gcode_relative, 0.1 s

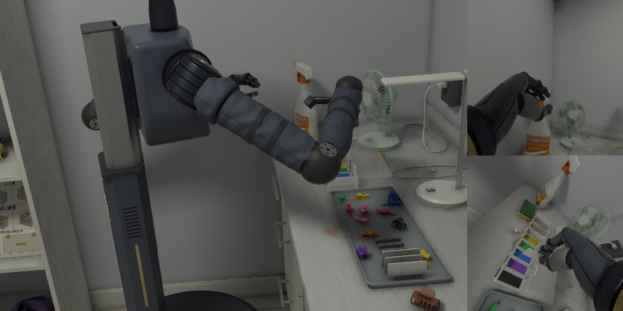R 512 -65 127, 9 2 -100, 31 95 5, 0, tips 15 41 125, 23 53 126, 6 54 125, -10 42 56, -22 42 51. L 354 242 231, 89 -43 -13, -32 -40 -86, 15, tips 15 -32 124, 21 -62 125, 4 -62 125, -13 -62 121, -28 -64 109. Base. Camera -164 -1438 753, 23 89 -39, 96 -28 -8

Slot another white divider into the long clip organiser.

T1 G91 G1 X3.6 Y22.5 Z0.2 A0.0 B-0.3 C-0.1 S0.0
T2 G91 G1 X0.0 Y0.0 Z0.0 A0.0 B0.0 C0.0 S14.7
